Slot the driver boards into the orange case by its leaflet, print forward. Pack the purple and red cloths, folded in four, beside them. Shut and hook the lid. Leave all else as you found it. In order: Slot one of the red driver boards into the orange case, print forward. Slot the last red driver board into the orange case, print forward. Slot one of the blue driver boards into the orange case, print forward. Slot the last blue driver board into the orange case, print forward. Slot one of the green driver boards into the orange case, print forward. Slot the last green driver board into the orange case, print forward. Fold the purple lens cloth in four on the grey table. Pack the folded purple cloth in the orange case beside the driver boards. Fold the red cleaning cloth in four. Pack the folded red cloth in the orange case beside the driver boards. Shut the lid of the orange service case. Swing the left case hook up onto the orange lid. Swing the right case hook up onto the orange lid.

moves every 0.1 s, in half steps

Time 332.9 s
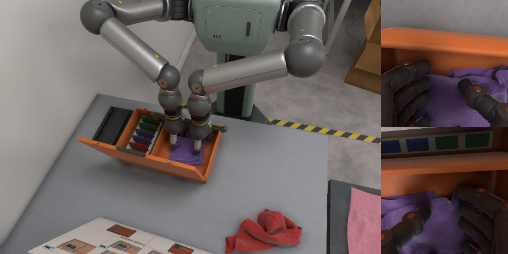C556 R470719382500600496528504596033t500474645i523524647m500525647r477524647e420613427 L492719374497600496472496404033t500526645i523475646m500475646r477474646e561618375

Ri500507502m500507501 Lt500500499m500495502r500500501
hold
Li500499501
Ri500507502
Rm500504502
Lt500500501i500501500
Rm500503502 Lr500501500
hold
Ri500507502m500503502
hold
Rm500503502
hold
Ri500507501m500502501
hold
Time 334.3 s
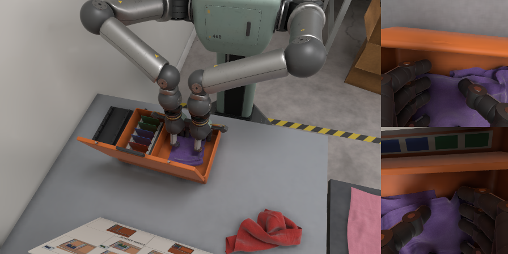C556 R470719382501600496528504596034t500474645i523525647m500525647r477524647e419613427 L492719374497600497472496404033t500526645i523476647m500475647r477475647e561618375

hold
Lt500500499
Lr500500499
Li500500499
Ri500505502
Rm500502501
Lt500500501r500500501
Ri500504502 Li500498501
hold
Li500497501
R501510502496500501500 L503506503498500501500
R501508502491500504500 L502506500496500501500
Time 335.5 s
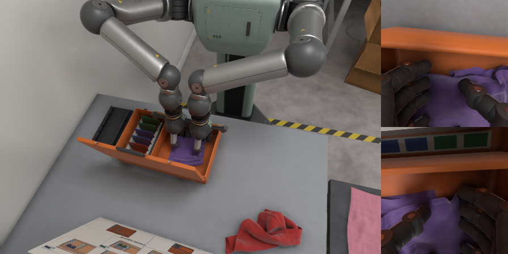C556 R470719382500600495528505596033t500474645i523525647m500525647r477524647e420613427 L492719373497600496472495404034t500526645i523476647m500475647r477476647e561618375

R502508500489500504500i500504502 L502506500494500501500
hold
Ri500503501r500501500 L503506503
Ri500502501
Rm500501501
Lr500500499
Ri500501501 Lm500496501
Lm500497501
hold
Ri500500501m500501500 Li500499499
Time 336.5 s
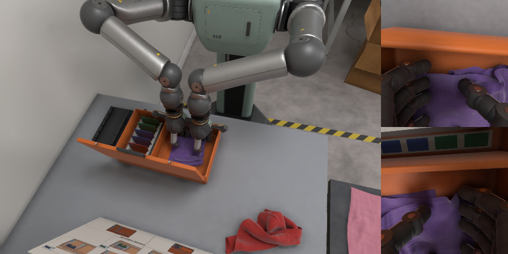C556 R470718381498600492528508596033t500474645i523526647m500525647r477524647e420612427 L492719373497600494472494404034t500526645i523476646m500475647r477476646e561618375

hold
Lr500500501
Li500498500
hold
Li500497501m500498502
Ri500500501
hold
Lm500498501
Ri500499500r500501500 Lr500499500
hold
hold
Ri500501501
hold
Rm500502501
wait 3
Rm500503501
Ri500502501
hold
